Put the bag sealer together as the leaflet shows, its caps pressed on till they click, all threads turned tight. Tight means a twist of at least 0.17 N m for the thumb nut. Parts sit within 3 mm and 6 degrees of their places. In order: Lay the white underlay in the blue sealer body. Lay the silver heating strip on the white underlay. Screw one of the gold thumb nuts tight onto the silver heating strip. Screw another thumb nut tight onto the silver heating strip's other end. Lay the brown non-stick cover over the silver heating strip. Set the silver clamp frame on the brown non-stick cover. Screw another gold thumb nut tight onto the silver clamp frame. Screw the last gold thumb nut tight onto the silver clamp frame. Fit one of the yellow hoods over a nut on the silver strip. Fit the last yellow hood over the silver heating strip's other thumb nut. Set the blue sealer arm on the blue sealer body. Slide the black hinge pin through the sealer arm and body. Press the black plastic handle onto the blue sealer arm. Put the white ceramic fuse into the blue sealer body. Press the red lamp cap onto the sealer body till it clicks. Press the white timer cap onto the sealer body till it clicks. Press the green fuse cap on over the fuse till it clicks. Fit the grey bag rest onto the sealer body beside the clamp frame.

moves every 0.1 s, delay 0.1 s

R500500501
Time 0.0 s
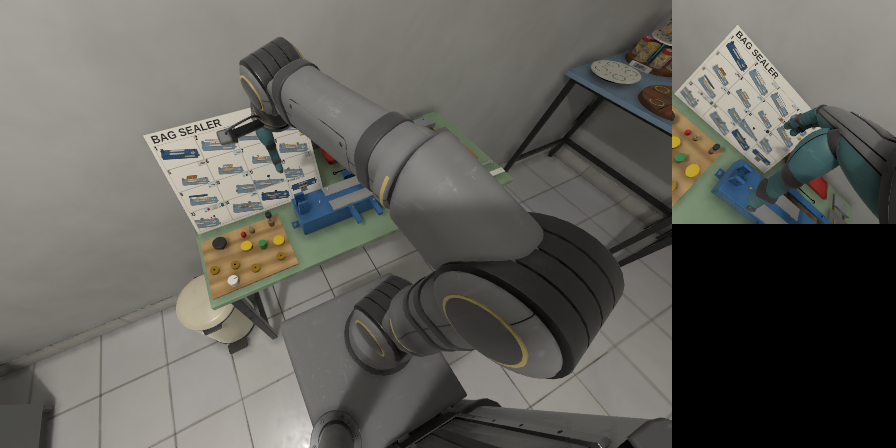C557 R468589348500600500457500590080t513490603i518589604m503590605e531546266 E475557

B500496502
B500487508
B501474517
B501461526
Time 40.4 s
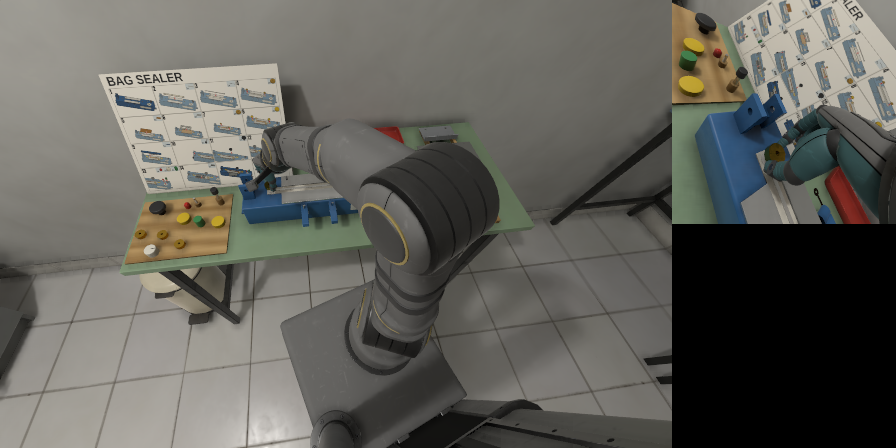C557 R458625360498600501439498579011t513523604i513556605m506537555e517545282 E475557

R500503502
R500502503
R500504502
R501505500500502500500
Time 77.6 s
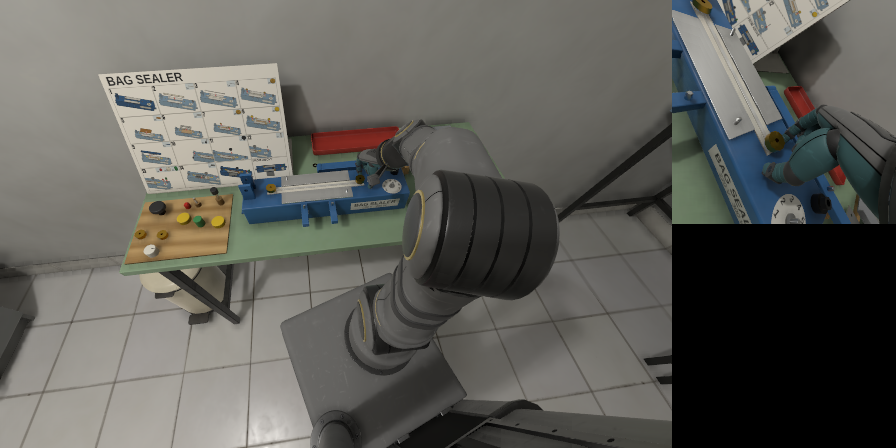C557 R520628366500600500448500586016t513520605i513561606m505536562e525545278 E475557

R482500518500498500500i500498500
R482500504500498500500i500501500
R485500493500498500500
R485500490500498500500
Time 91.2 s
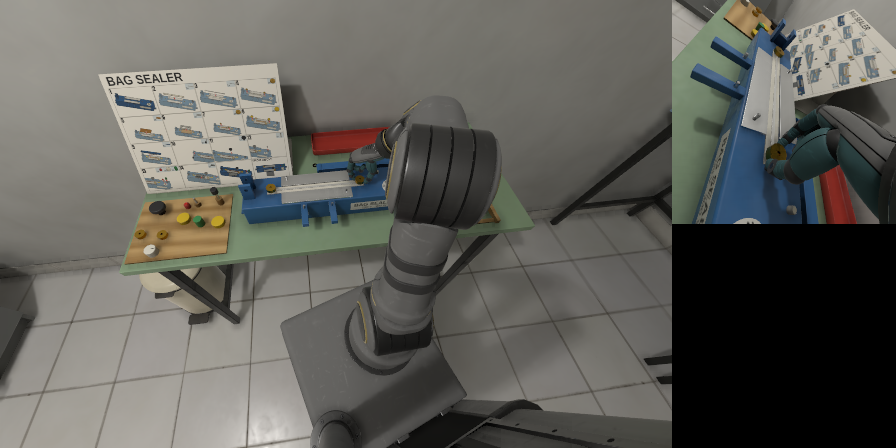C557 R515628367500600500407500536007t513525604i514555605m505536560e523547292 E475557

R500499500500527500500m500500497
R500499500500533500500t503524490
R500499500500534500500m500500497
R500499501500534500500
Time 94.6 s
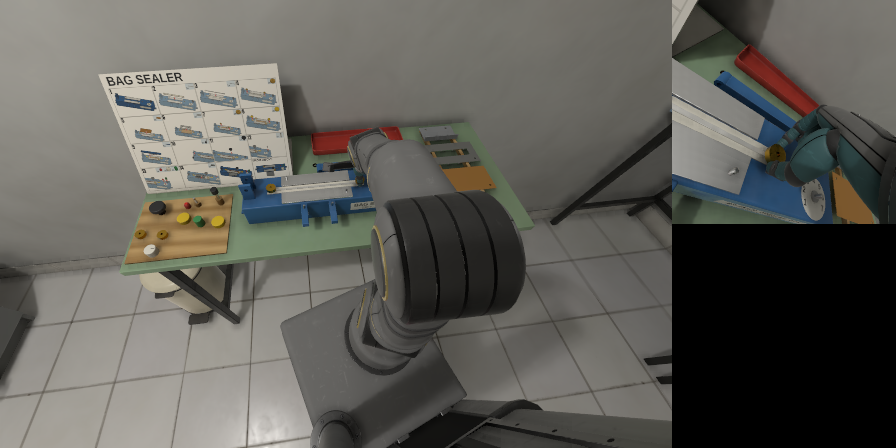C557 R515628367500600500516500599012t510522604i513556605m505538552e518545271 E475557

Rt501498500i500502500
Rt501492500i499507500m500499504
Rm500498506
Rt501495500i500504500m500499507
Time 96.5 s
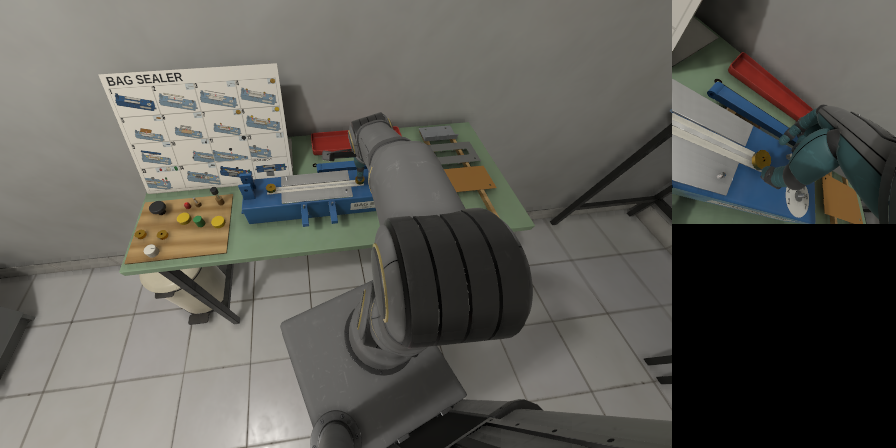C557 R515620367500600500516500599026t513513605i513567605m505537565e518546268 E475557

Rt500462486i505538485m498566525
Rt499472484i504527486m499565507
Rt500485489
Rt500494494
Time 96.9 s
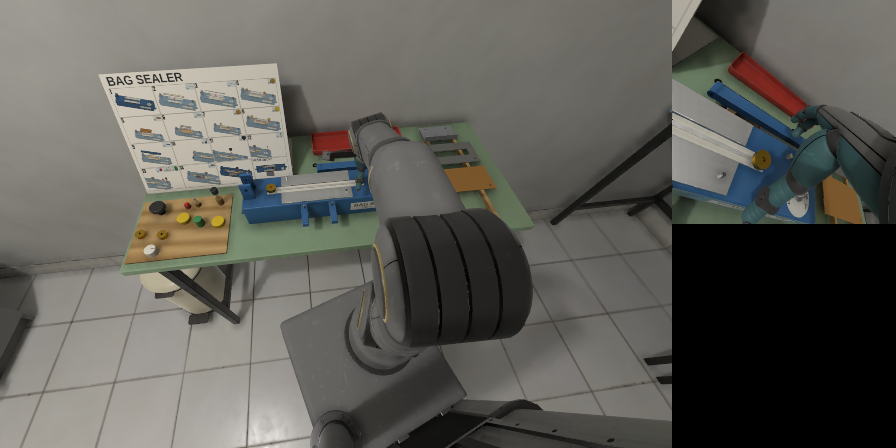C557 R515620367500600500516500599080t512472593i517607592m503602595e518546268 E475557

hold
Rt501501502i504500501
Rt501510509i504504498
Rt501518513i504505497
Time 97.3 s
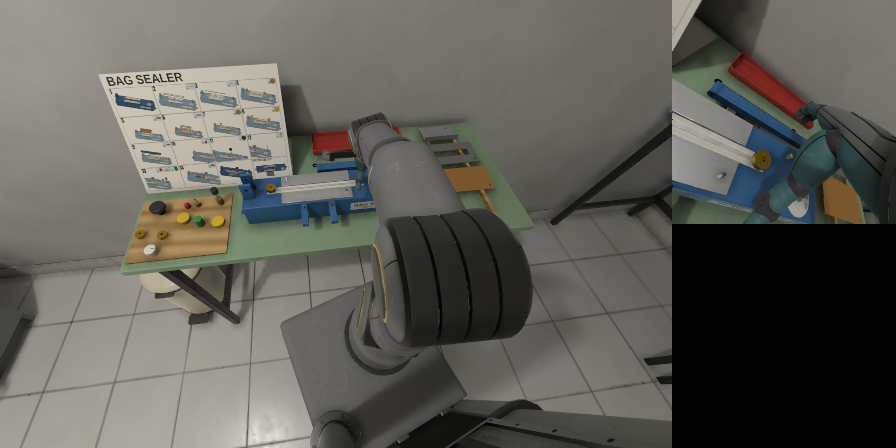C557 R515620367500600500516500599080t513470591i519611590m503611591e518546268 E475557

Rt498518510i502506496
Rt497525508i501504496
Rt498524505
Rt500518503i500501499
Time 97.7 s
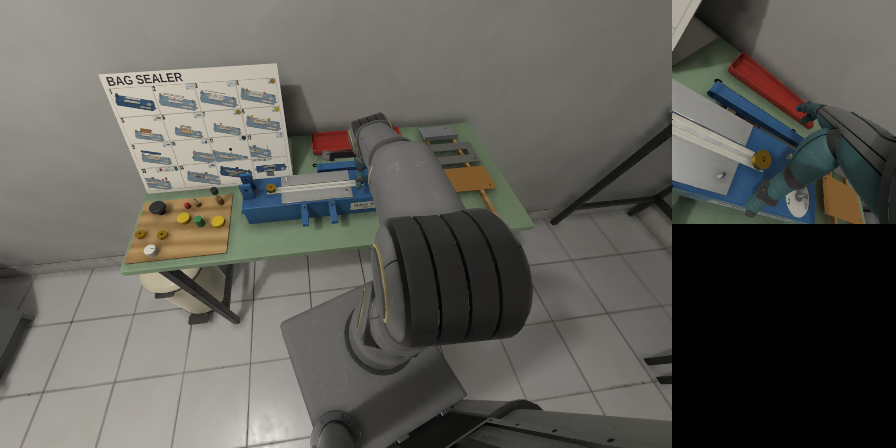C557 R515620367500600500516500599080t511494604i522617585m503611591e518546268 E475557

hold
Rt500503500
Rt501500500
Rt501498500
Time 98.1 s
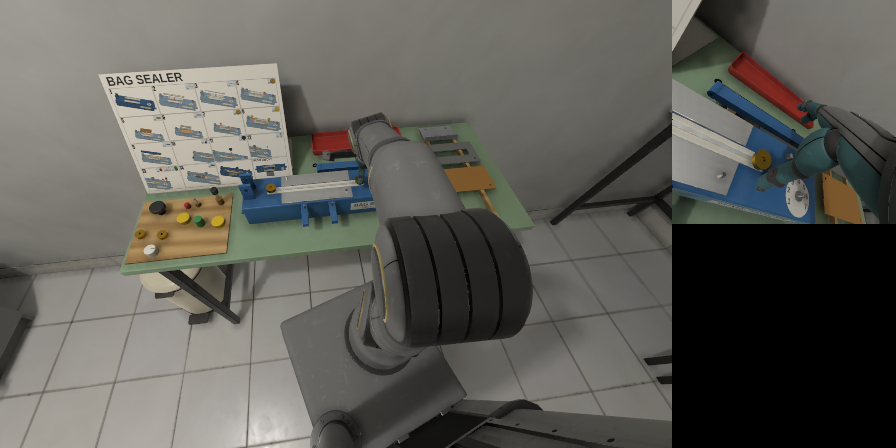C557 R515620367500600500516500599080t511507606i522618584m503611591e518546268 E475557

hold
Rt500498500
Rt499499500
R502499501t499500500
R511498502499499500500
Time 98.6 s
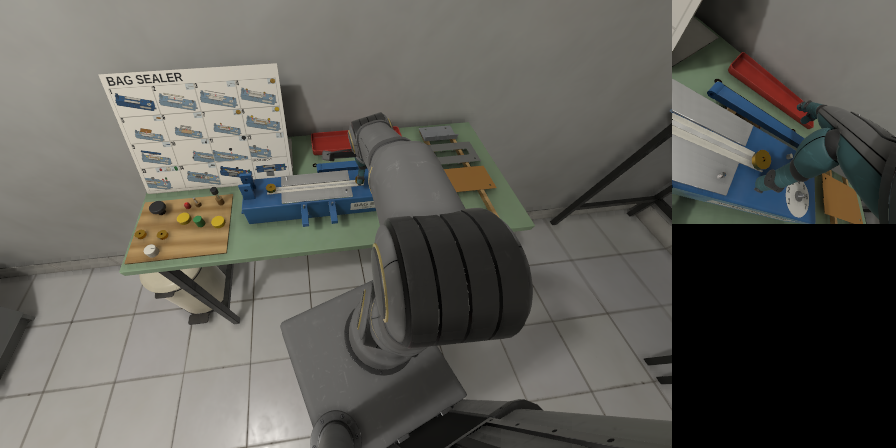C557 R515620367500600500516500599080t512505606i522618584m503611591e518546268 E475557

R523497504498497500500t499501500
R541495507497494500500
R555494509497492500500
R564495510497491500500
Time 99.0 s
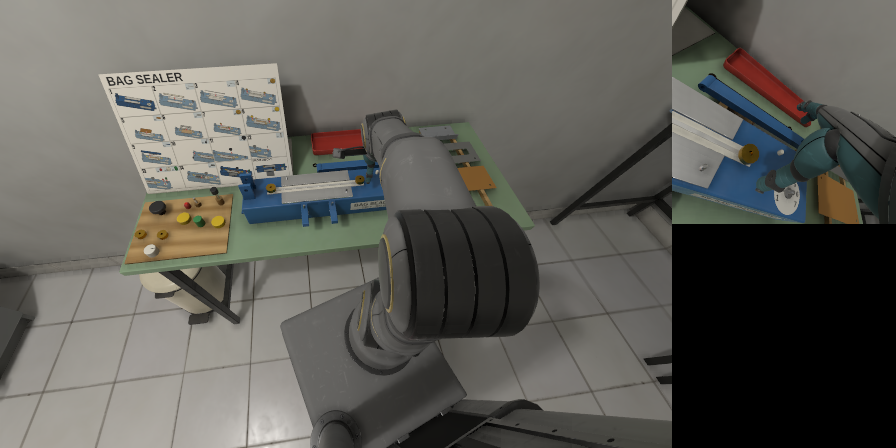C557 R524619369500600498512502599080t511506606i522618584m503611591e521545270 E475557

R567499510497491500500
R567506510496491500500
R567513510496491500500
R566520510496491499500
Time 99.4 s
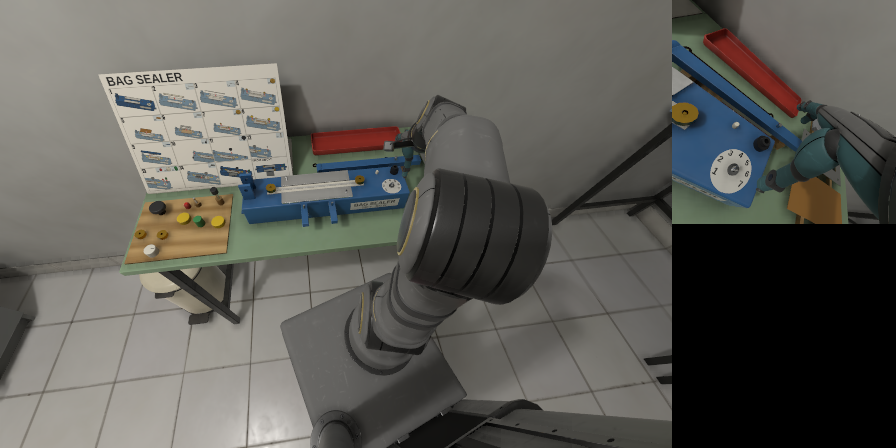C557 R549620372499600492500508600080t511506606i522618584m503611591e525545281 E475557

R565523510497491499500
R564526510497491499500
R563528510497490499500
R561530509497490499500e534524544
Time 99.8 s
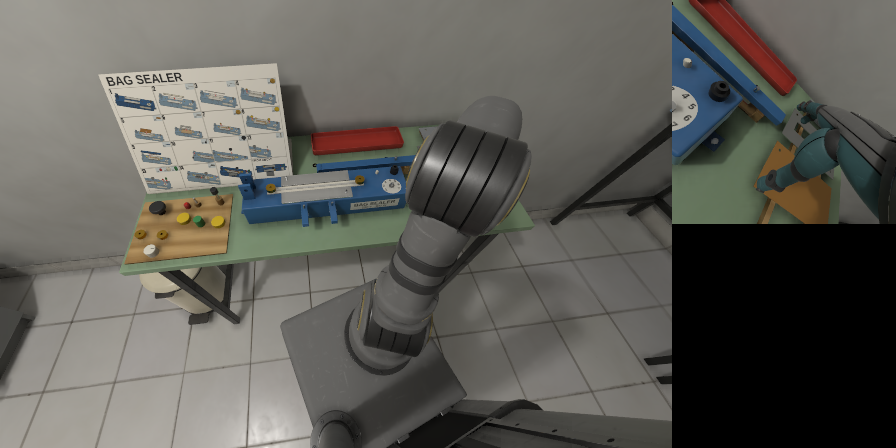C557 R572629375500599488489512599080t511506606i522618584m503611591e532550299 E475557

R557530508497491498500e536527538
R546525507497493499500e532525528
R533519505498495499500
R517510503
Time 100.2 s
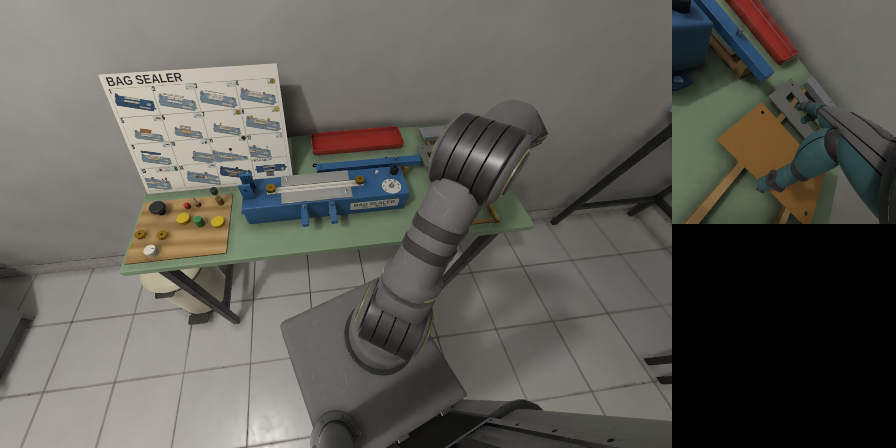C557 R588637378503599485480516597080t511506606i522618584m503611591e543559310 E475557

hold
R501500501
hold
hold
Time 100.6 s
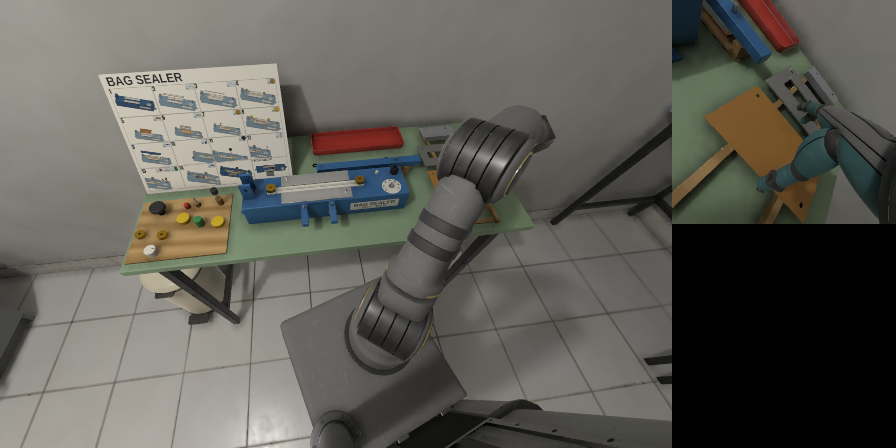C557 R591639378503599485479516596080t511506606i522618584m503611591e545560311 E475557

R499509501t500499500
R499518501t501499500
R499522500
R500518500
R500511500t501499500
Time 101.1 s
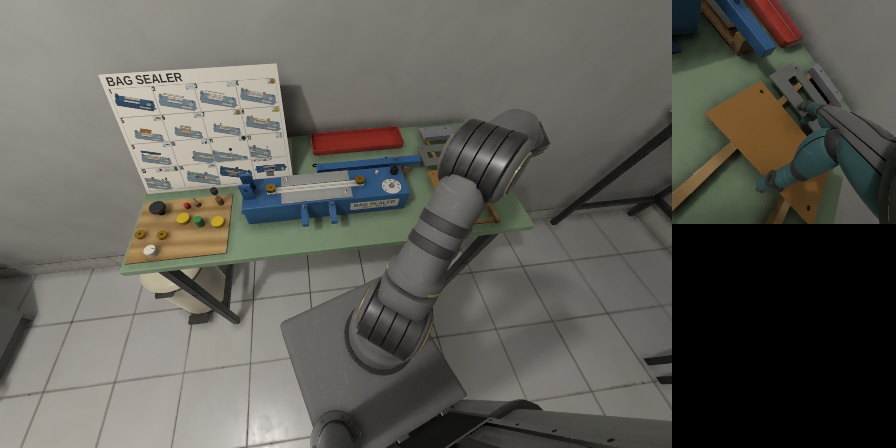C557 R591645378503599484479516596080t511505606i522618584m503611591e546561313 E475557

hold
R500501500
Rt501499500
hold
hold
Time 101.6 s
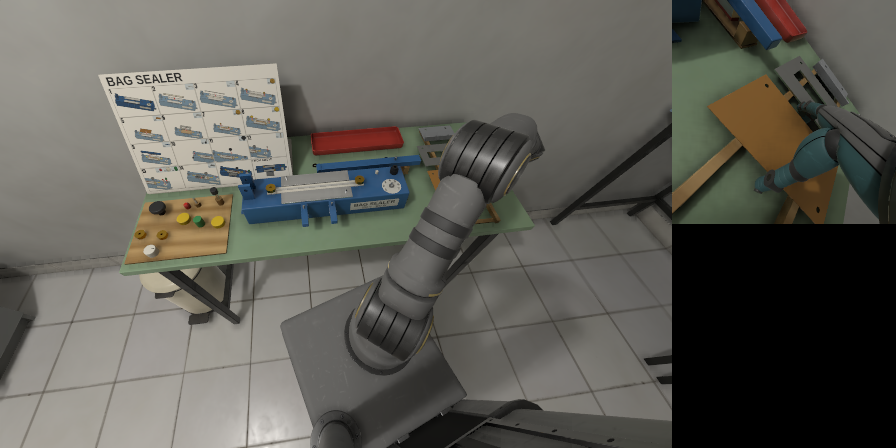C557 R591646378503599485479516596080t513503606i522618584m503611591e546562313 E475557

Rt501499500
Rt501498500
Rt502508501
Rt502509501
Rt502509501
Rt502509501
Rt502509500
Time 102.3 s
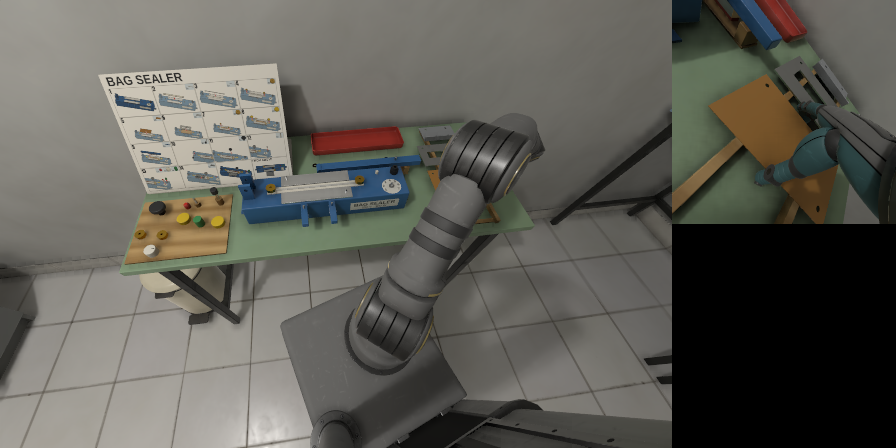C557 R591646378503599485479516596080t515511607i522618584m503611590e546562313 E475557

Rt502509500
Rt502509500
Rt502508500
Rt502506500
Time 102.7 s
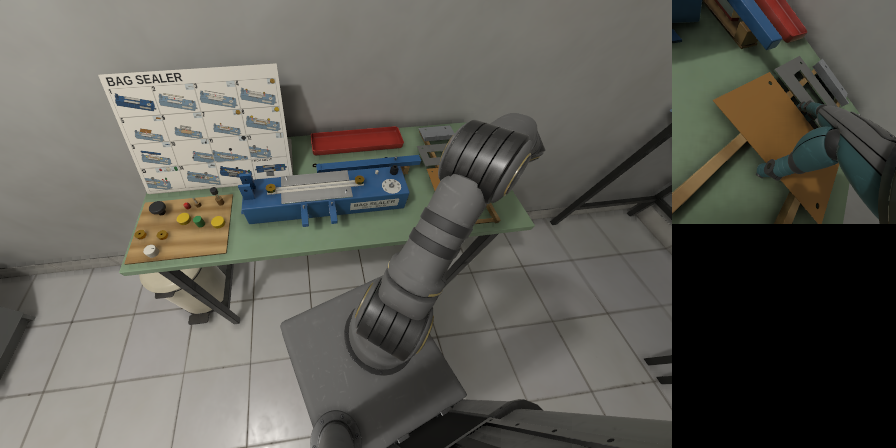C557 R591646378503599485479516596080t518517607i522618584m503613589e546562313 E475557

Rt503505500m501496502
hold
hold
hold
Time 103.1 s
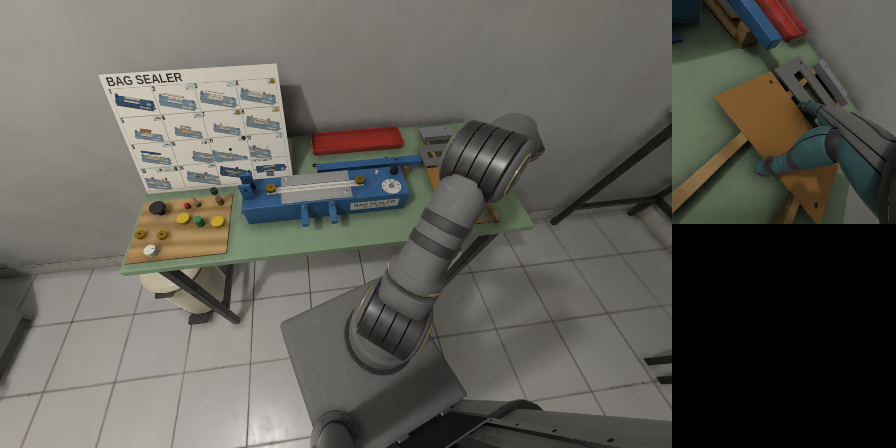C557 R591646378503599485479516596080t521517607i522618584m503613589e546562313 E475557

R500499501
R500498501
R499495500
R499487500
R497478499500500499500
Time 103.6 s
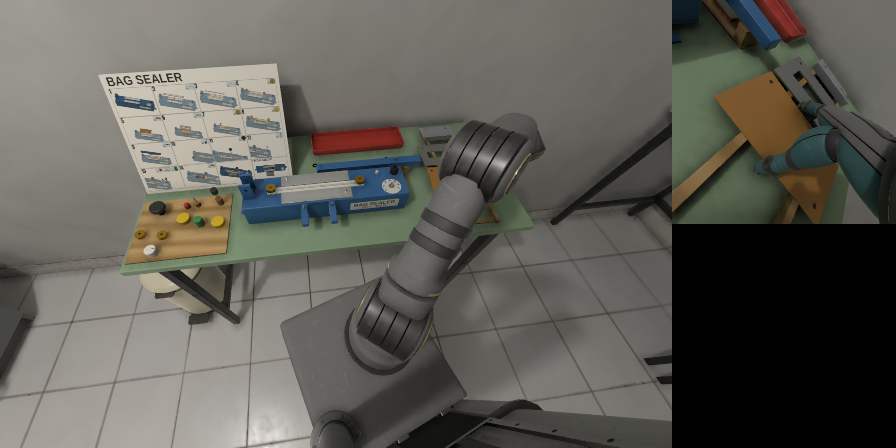C557 R591645378503599484479516596080t521517607i522618584m503613589e546561313 E475557

R487467498t497505500
R474461495
R459459493
R451462491499499500500t499506500
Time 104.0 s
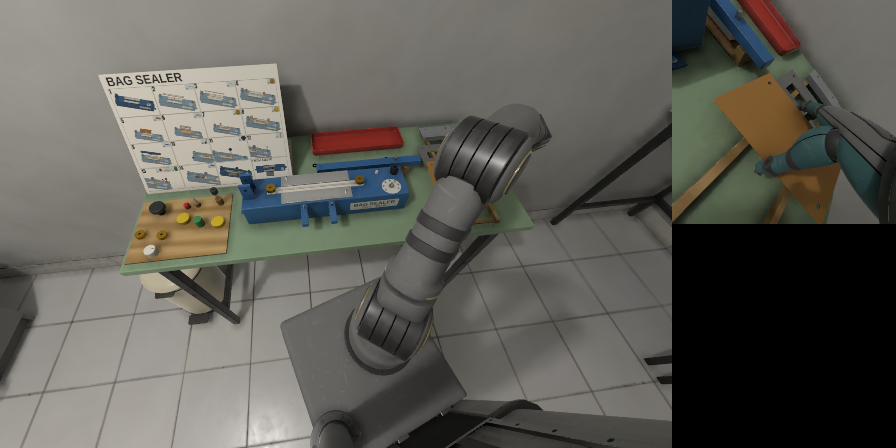C557 R584633377504599485479516597080t519518608i522618584m503613589e539555306 E475557

R446466490
R444470489499499499500
R442474489
R440478488
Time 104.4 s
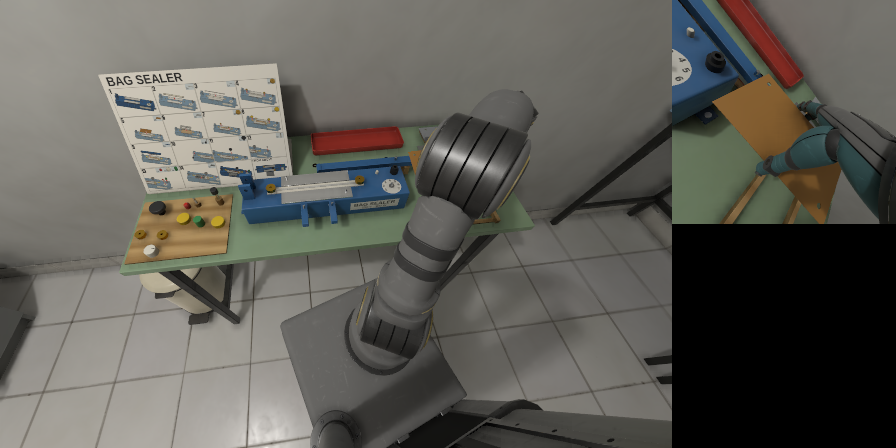C557 R565622373506599484478517596080t519518608i522618584m503613589e530548293 E475557

R439483489499500500500
R438488488
R437494488499499500500
R437498488499499500500
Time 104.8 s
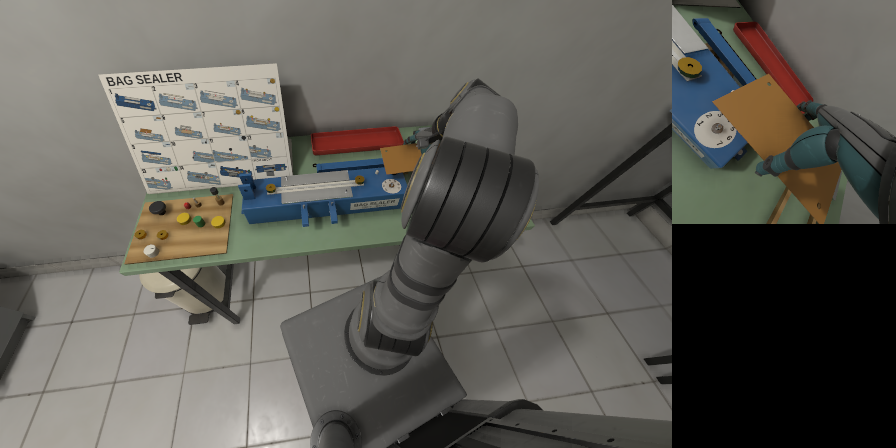C557 R546617369506599484479517596080t519518608i522618584m503613589e525545280 E475557

R437500488499499500500
R437501488
R437502488499499500500
R437503488
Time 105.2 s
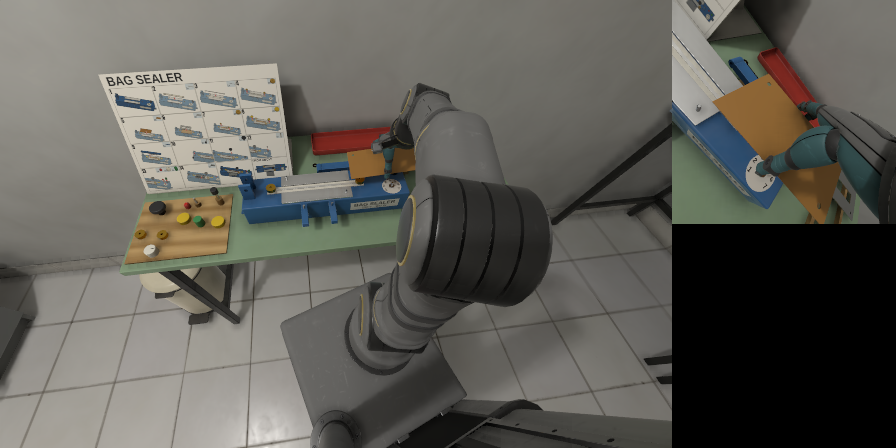C557 R524617364507598483478518596080t519518608i522618584m503613589e523545272 E475557

R437506489499499500500
R438510489
R440514489499500500500
R444515489
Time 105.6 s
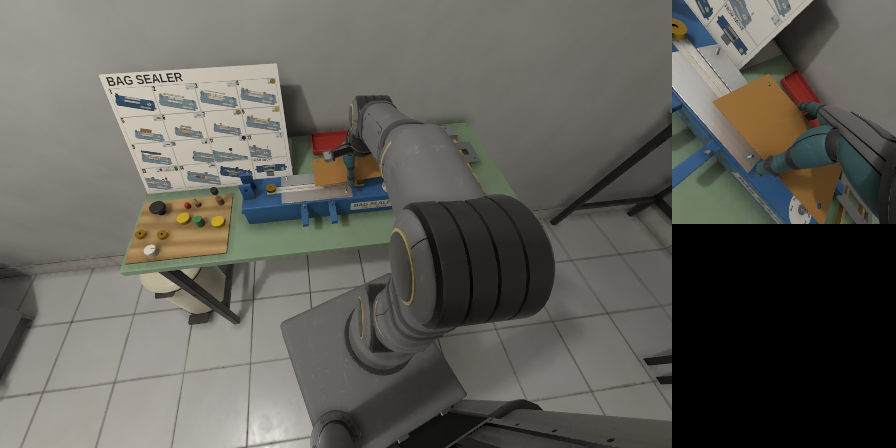C557 R503620360508598482477519595080t519518608i522618584m503613589e521545271 E475557

R454513491499500500500
R467510494
R482505497
hold
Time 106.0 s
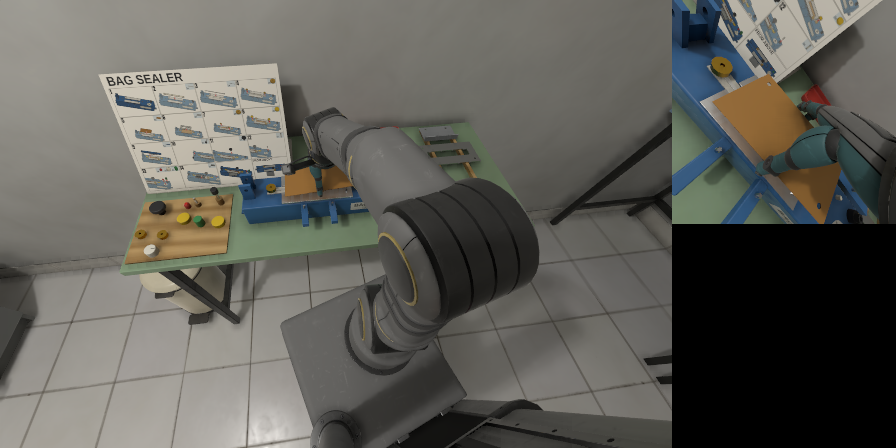C557 R487624357508598481477520595080t519518608i522618584m503613589e520545274 E475557

hold
hold
hold
R502502501498499506500
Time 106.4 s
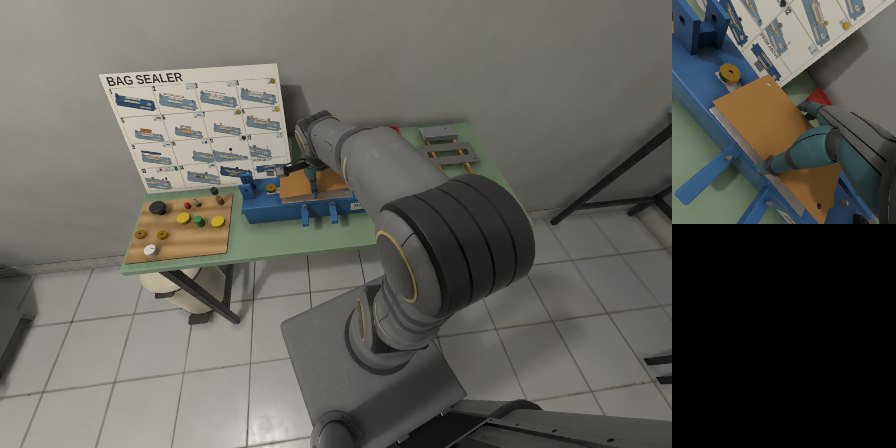C557 R486624357508598482477520595080t519518608i522618584m503613589e520545274 E475557

R504503502497498511500
R504503502497498511500
hold
hold
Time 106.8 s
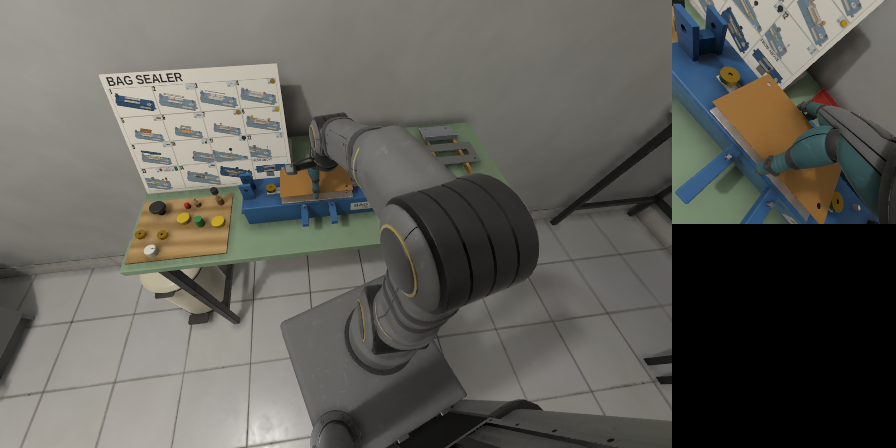C557 R487625357498598479473520594080t519518608i522618584m503613589e521545274 E475557

R500500501
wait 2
R500502501500500501500
R500505501
R501508501
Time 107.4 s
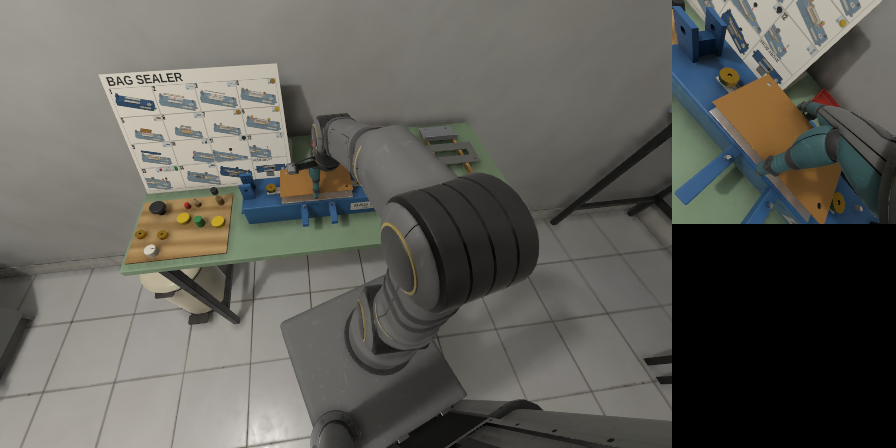C557 R487626357497598479473520594080t519518608i522618584m503613589e521545275 E475557

R501508501
R501507501
R500506500501500500500
R500505500503500500500
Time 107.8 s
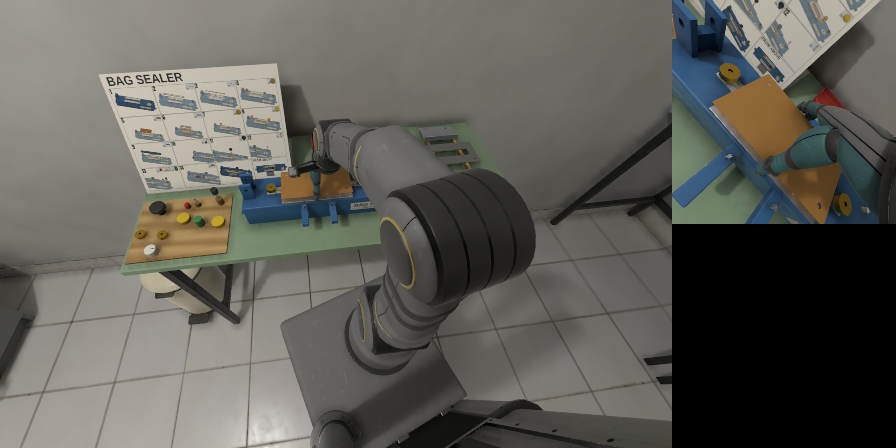C557 R487629357497598479473520594080t519518608i522618584m503613589e521545276 E475557

R500503500504500500500
R500502500
hold
hold
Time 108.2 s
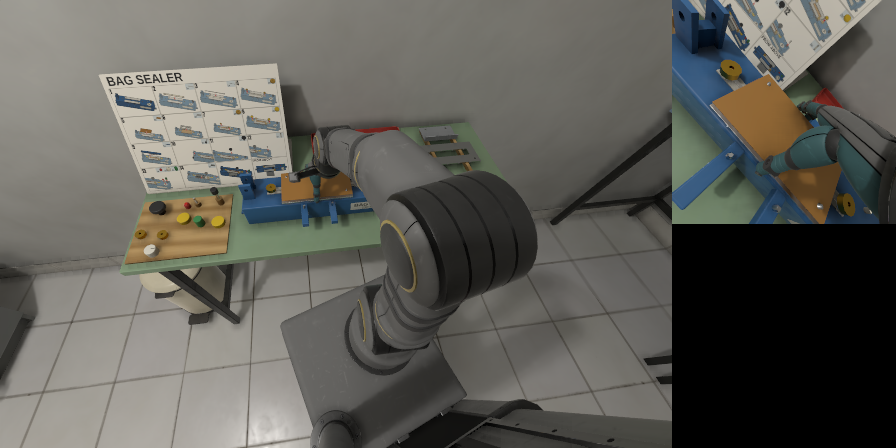C557 R487630357497598482473516595080t519518608i522618584m503613589e521545275 E475557

hold
Rt498503500m500498501
Rt501500500m500500501
Rt500499500i500501499m500500501
Rt501499500i500502498m500499500
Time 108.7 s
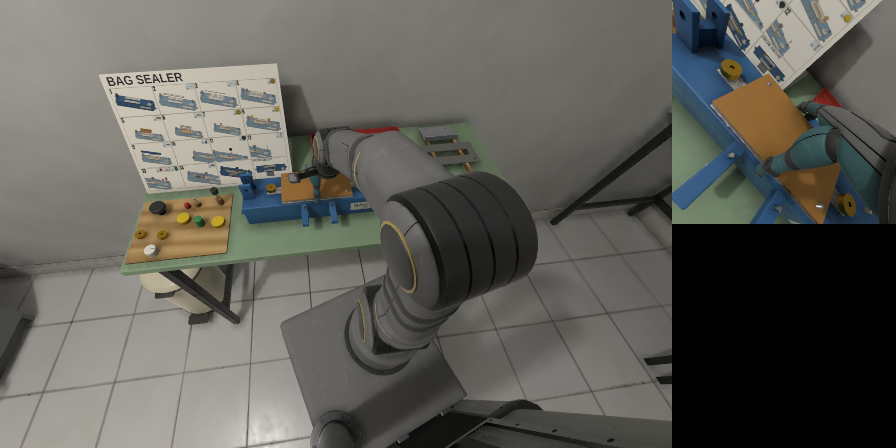C557 R487630357497598482473516595080t519516608i522619584m503614589e521545275 E475557

Rt500498500i500503497m500499500
Rt500498499i500502497
Rt497497497i498497502m500498501
R500500501t496492496i497495504m500497502
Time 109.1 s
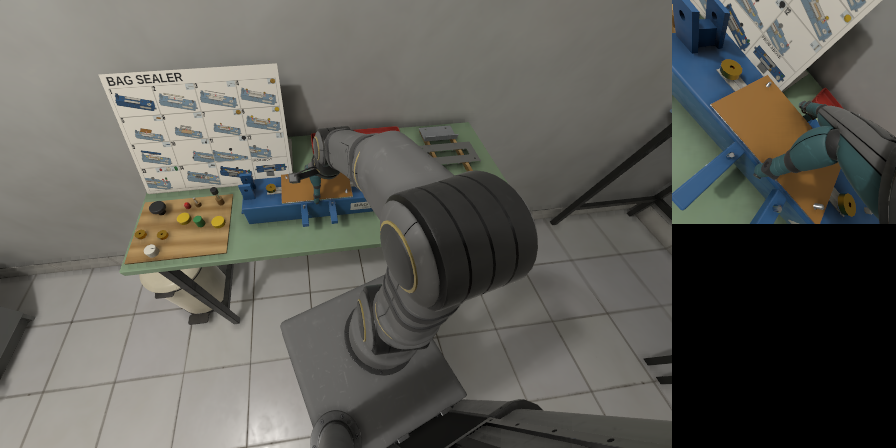C557 R487630357497598482473516595080t519514607i522619583m503613589e521545275 E475557

R500500502t495485497i497494505
R500500503t496479498i498497501m501496502
R500500504t498474495i498498500m501496502
R500500505t499472490i499500498
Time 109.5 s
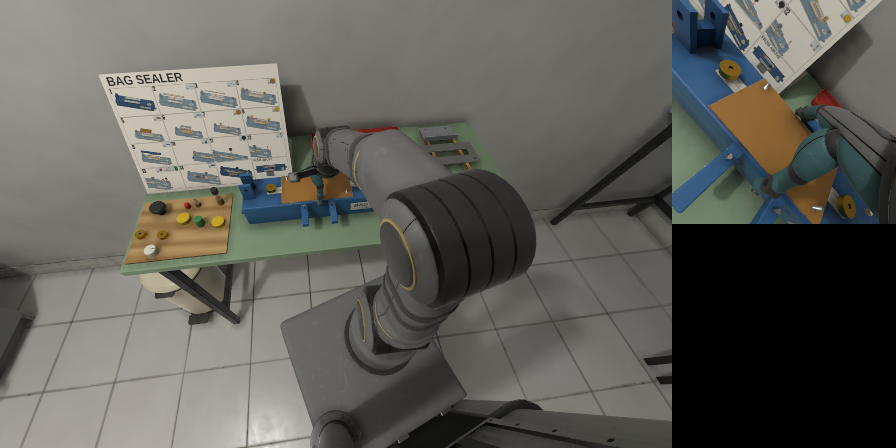C557 R487630358497598482473516595080t513494604i518612590m504611590e521545276 E475557

R500500505t500475486i500498499m500498502
R500498504
R500493503m500500501
R500487502t499497496m500501499
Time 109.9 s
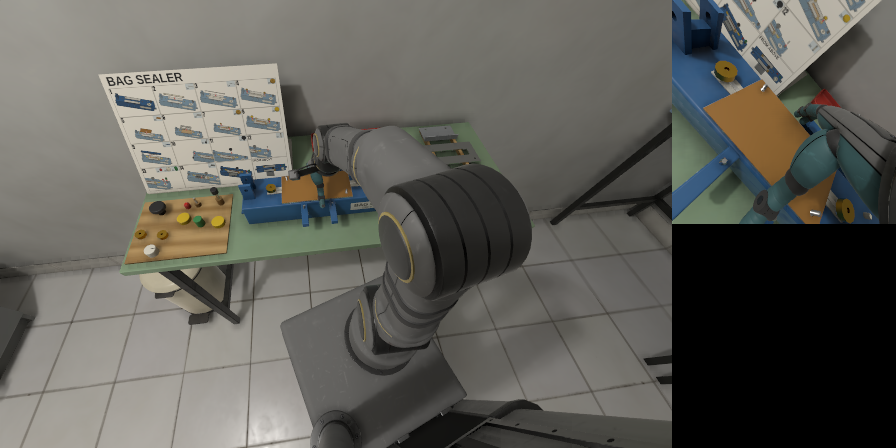C557 R487629359497598482473516595080t513470591i518610590m504609592e521545277 E475557

R500481501m500502499
R500479501
R500484501
hold
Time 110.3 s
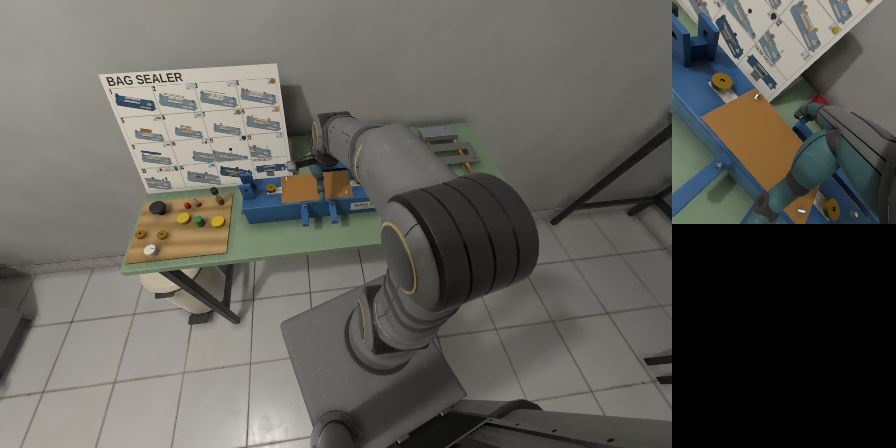C557 R487623359497598482473516595080t513469589i518610589m504611591e521545274 E475557

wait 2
Rt502502503i503500502
Rt504509509i503503499
Rt503516512i503504498
Rt498513509i502506495
